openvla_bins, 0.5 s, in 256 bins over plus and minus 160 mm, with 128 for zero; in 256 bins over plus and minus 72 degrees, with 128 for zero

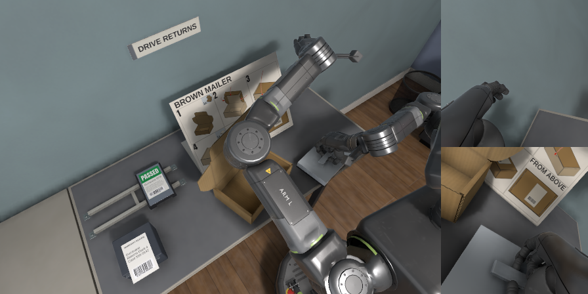R 374 37 901, 5 58 82, -60 -64 48, 7, tips 16 30 108, 19 60 109, 6 45 63, -10 43 56, -22 42 51. L 291 -275 847, 12 27 95, -9 96 -26, 96, tips 15 29 113, 21 -123 113, 4 -123 115, -12 -123 111, -29 -119 90. Base. Camera 1644, -8 -56 -82

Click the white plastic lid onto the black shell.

118 144 118 130 137 142 0 129 128 128 128 128 128 128 128 128 128 128 128 128 128 128 128 128 128 128 128 128 255 128 128 128 128 128 128 128 128 128 128 128 128 128 128 128 128 128 128
